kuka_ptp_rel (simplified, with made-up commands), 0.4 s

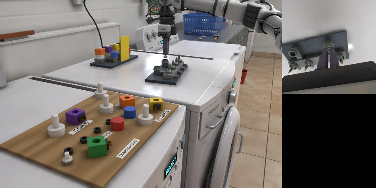R joints 68 100 -85 70 -82 98 -5, 760 -333 86, 0 0 -100, 13 -99 0, 7. Torso joints 688. Base. Camera 342 712 317, 43 -83 -36, -89 -46 0

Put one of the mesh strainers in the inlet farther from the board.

PTP_REL {A1 0.11, A2 -0.68, A3 -0.45, A4 0.58, A5 -0.43, A6 -0.72, A7 0.33}
GRIP(0.2)
